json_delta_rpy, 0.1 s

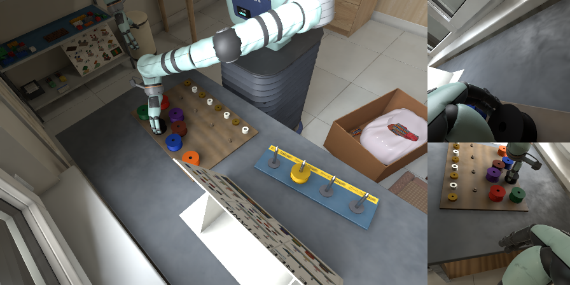R 423 -367 901, -45 -3 -89, 64 69 -34, 81, tips 13 -10 103, 18 89 104, 3 90 105. L 610 -19 775, 0 0 -100, -62 -78 -1, 49, tips 13 -8 105, 20 -70 105, 5 -69 105. Base. Camera 873 617 1500, -38 -47 -80, -72 70 -7

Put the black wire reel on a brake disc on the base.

{"left": {"position": {"x": -1.6, "y": 3.6, "z": 12.4}, "rotation": {"roll": 0.0, "pitch": 0.0, "yaw": 0.2}, "grip": 0.42, "middle": {"middle_x": 0.0, "middle_y": -1.5, "middle_z": 0.7}}}
